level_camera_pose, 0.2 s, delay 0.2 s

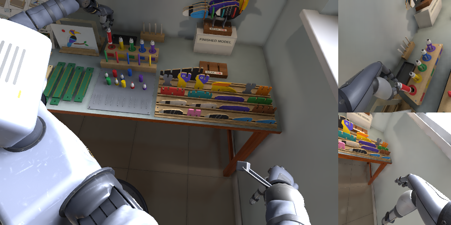R 324 655 184, 0 100 0, 69 0 72, 96, tips 15 -12 123, 21 106 124, 4 106 125, -13 107 122, -28 104 102. L -259 703 970, -3 100 5, -57 3 -82, 2, tips 15 -33 124, 16 -56 125, 7 -45 63, -10 -43 56, -22 -41 51. Base. Camera 1649, 5 83 55, 100 -6 0
R581664296500600500569500572096t500500500i500500500m500500500r500500500l500500500 L435676492497600505443503418002t500500500i500500500m500500500r500500500l500500500 B500500500

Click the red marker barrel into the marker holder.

L435678493497600506443503418000t501487496i502512495m500501500r499500500
